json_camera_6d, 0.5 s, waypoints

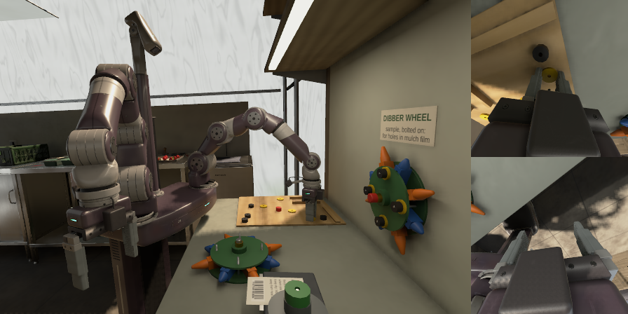R -243 204 443, 5 99 14, -43 15 -89, 94. L 302 237 925, 4 99 15, -53 15 -83, 31. Base. Camera 403, -4 -99 -15
{"right": {"position": [-0.243, 0.204, 0.443], "rotation": [0.904, 0.017, -0.427, -0.425, 0.146, -0.893], "gripper": 0.094}, "left": {"position": [0.302, 0.237, 0.925], "rotation": [0.846, 0.046, -0.531, -0.532, 0.149, -0.834], "gripper": 0.031}, "base": [0.000, 0.000, 0.000]}

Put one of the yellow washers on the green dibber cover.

{"right": {"position": [-0.243, 0.204, 0.443], "rotation": [0.904, 0.017, -0.427, -0.425, 0.147, -0.893], "gripper": 0.094}, "left": {"position": [0.286, 0.206, 0.903], "rotation": [0.846, 0.046, -0.532, -0.532, 0.149, -0.834], "gripper": 0.000}, "base": [0.000, 0.000, 0.000]}
